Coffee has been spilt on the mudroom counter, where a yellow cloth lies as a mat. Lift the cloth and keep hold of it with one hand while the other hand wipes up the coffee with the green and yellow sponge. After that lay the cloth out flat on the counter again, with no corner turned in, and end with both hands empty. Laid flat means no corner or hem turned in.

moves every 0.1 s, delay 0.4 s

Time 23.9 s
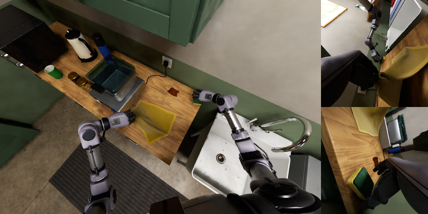C568 R576688348505584554401495516088t515495625i525598625m505598625r485599622l462593608e604639241 L458651299534574558408538506000t514457622i521444626m505445625r489452622l471451610e435652202

R500507501 L507451510502502495500
R500507500 L506452510501503496500
R500507499 L506452510501503497500
R500506500 L506452511501502496500i498530485
R500506500 L506452510501502496500
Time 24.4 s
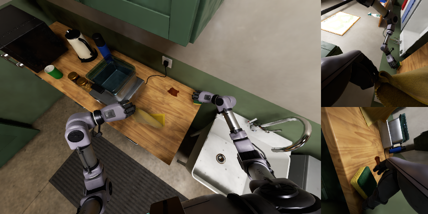C568 R576692348505584555401495516088t515495625i525598625m505598625r485599622l462593608e603640241 L463628302543566561413548510000t514457622i521444626m505444625r489452622l471451610e431650210

R500505500 L505453510501503497500l500501500
R500504500 L505458510501503497500t508460473m500517492r500501500
R500504500 L504467507
R500504499 L503479504500501498500i498530484
L501491502t508459473
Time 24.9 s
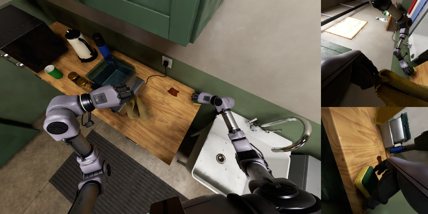C568 R576695348505584555401495516088t515495625i525598625m505598625r485599622l462593608e601641241 L466599308551562560417553516000t514457622i521444626m505445625r489452622l471451610e428641233

hold
L500500500
hold
hold
hold
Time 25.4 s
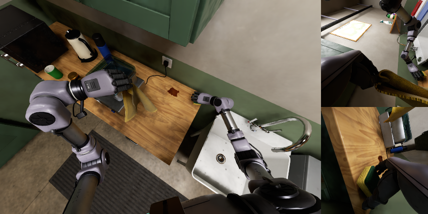C568 R576697348505584555401495516088t515495625i525598625m505598625r485599622l462593608e600641241 L468589310554561559419555518000t514457622i521444626m505445626r489453622l472451610e428636241

hold
hold
hold
hold
hold
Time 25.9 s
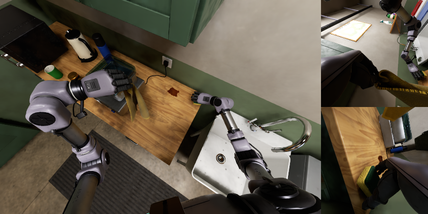C568 R576697348505584554401495516088t515495625i525598625m505598625r485599622l462593608e600641241 L468589310554560559419555518000t514457622i521444626m505445626r489453622l472451610e428636241

hold
hold
hold
hold
hold
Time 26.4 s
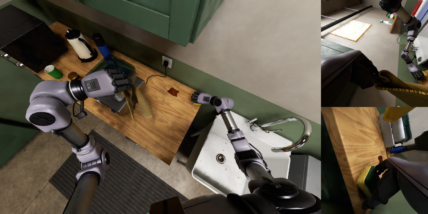C568 R576697348505584555401495516088t515495625i525598625m505598625r485599622l462593608e600641241 L468589310554560559419555518000t514457622i521444626m505445626r489453622l472451610e428636241

hold
hold
hold
hold
hold
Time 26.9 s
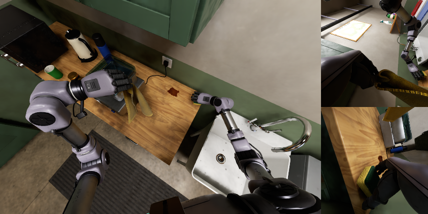C568 R576697348505584555401495516088t515495625i525598625m505598625r485599622l462593608e600641241 L468589310554560559419555518000t514457622i521444626m505445626r489453622l472451610e428636241

hold
hold
hold
hold
hold
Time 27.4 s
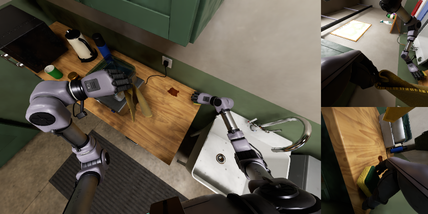C568 R576697348505584555401495516088t515495625i525598625m505598625r485599622l462593608e600641241 L468589310554560559419555518000t514457622i521444626m505445626r489453622l472451610e428636241

hold
hold
Rt500503500i500496500m500496500r500497500l501496502
Rt500506500i499493500m500493500r501493500l502492502
Rt500509500i499490500m500490500r501491500l502490501
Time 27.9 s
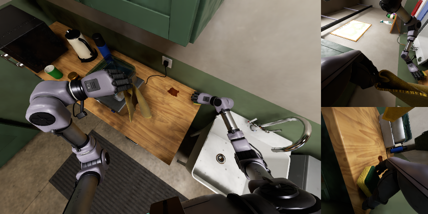C568 R576697348505584555401495516088t515495625i525598625m505598625r485599622l462593608e600641241 L468589310554560559419555518000t514457622i521444626m505445626r489453622l472451610e428636241

Rt500510500i499490500m500490500r501490500l502490500
Rt500511500i499489500m500489500r501489500l501495500
Rt500510500i499489500m500489500r501489500l501496500
Rt500510500i500495500m500495500r501490500l501496500
Rt500510500i500495500m500495500r500495500
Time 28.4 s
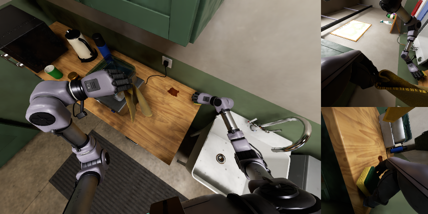C568 R576697348505584555401495516069t515504625i524587625m505588625r485589622l465581609e600641241 L468589310554560559419555518000t514457622i521444626m505445626r489453622l472451610e428636241

Rt500503500i500495500m500495500r500497500
Rt500498500
Rt500501500i500499500m500499500r500497500l500499500
Rt501508499i500498499m500499499r500497500l500498500
Rt501514499i500496499m500498499
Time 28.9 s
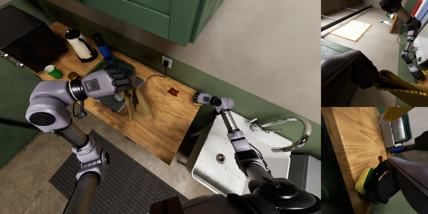C568 R576697348505584555401495516052t515513625i523580626m505579626r487577622l466576609e600641241 L468589310554560559419555518000t514457622i521444626m505445626r489453622l472451610e428636241

Rt501515498i500494499
R499493501t501513499i499493500m500496500r500498500l500499500
R497481501t501511499i499493500m500495500r500498500l500498500
R486477504t501510498i499493499m500495499r500497500l501497500
R469484508t501510498i499492499m500494499r500497500l501497500
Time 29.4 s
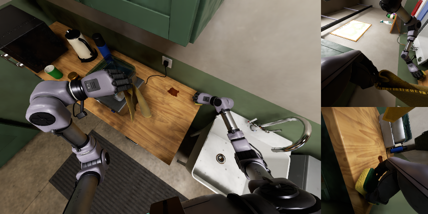C568 R576697348505584555401495516047t515516624i523578625m505578625r487573622l466574609e600641241 L468589310554560559419555518000t514457622i521444626m505445626r489453622l472451610e428636241

R454492512500500500500t500508499i499493499r500497500l501497500
R449497514t500506500i500495500m500496500
R453504513t500504500
R463511510i500497500r500499500l500499500
R475516506t501504499r500498500l500498500
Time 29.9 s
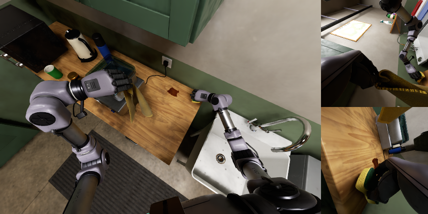C568 R567689350505584554401495516040t515520624i523575625m505575625r487570622l467571609e597642242 L468589310554560559419555518000t514457622i521444626m505445626r489453622l472451610e428636241

R488518503
R497514501t500504500
Rt500504500
hold
R500500500i500497500
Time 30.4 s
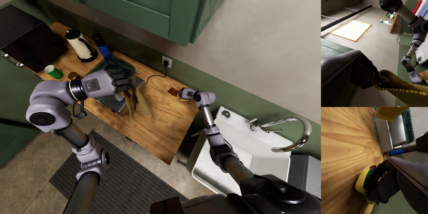C568 R547695356505584554401496516043t515517624i523575626m505574626r487567622l468568609e573648248 L468589310554560559419555518000t514457622i521444626m505445626r489453622l472451610e428636241

hold
hold
Ri500497499
hold
hold
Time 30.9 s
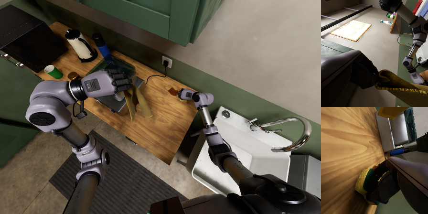C568 R547696356505584554401496516045t515515625i523575626m505574626r487567622l468568609e573648248 L468589310554560559419555518000t514457622i521444626m505445626r489453622l472451610e428636241

Rt501505500
hold
hold
R498501502
R493501507
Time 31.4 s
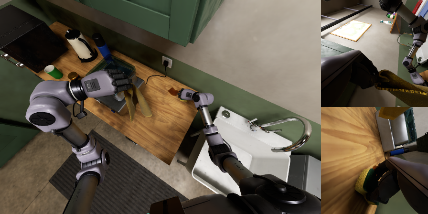C568 R547696356505584554401496516045t515515625i523576625m505574626r487567622l468568609e573648248 L468589310554560559419555518000t514457622i521444626m505445626r489453622l472451610e428636241

R488501512
R485501515
R484501515
R484501514
R483501514
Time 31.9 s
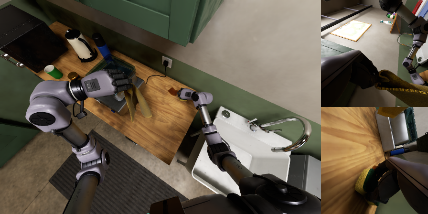C568 R545697358505584554401496516046t515514625i523576625m505574626r487567622l468568609e571648250 L468589310554560559419555518000t514457622i521444626m505445626r489453622l472451610e428636241

R482501514
R482501513
R482501511
R481502511
R480501511
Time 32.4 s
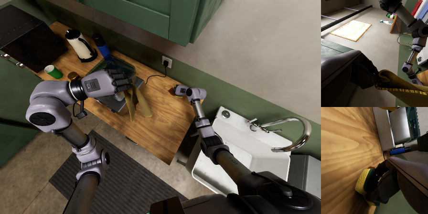C568 R535697366505584554401496516046t515514625i523575625m505574626r487567622l468568609e561644260 L468589310554560559419555518000t514457622i521444626m505445626r489453622l472451610e428636241

R481501511
R480501509t500508499i500497500
R480501505
R482501499t501508499i500497500
R489502492
